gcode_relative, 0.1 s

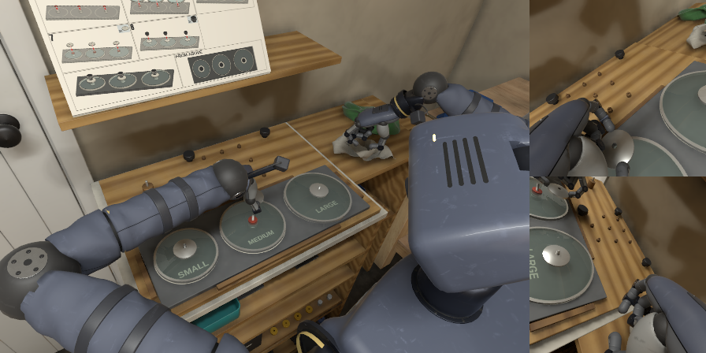R 454 -337 121, 0 0 -100, 78 63 0, 15, tips 17 26 106, 17 68 108, 7 43 74, -10 40 66, -21 39 60. L 476 -5 77, -9 -30 -95, -93 36 -2, 27, tips 17 -19 107, 17 -77 108, 7 -45 63, -10 -43 56, -22 -41 51. Base. Camera 11 306 671, 59 -43 -68, -54 -84 5

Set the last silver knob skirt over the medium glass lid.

T2 G91 G1 X-10.4 Y6.6 Z0.4 A-0.3 B0.0 C0.1 S11.6
